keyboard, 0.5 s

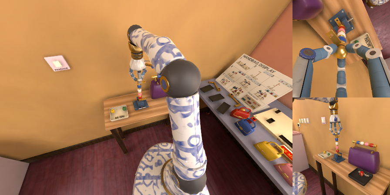R -46 421 510, 0 100 1, -74 1 -68, 19, tips 0 -18 147, 15 9 146, -15 9 146. Camera 674, 0 76 66, 100 0 0

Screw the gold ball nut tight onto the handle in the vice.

> e57 j1 x15
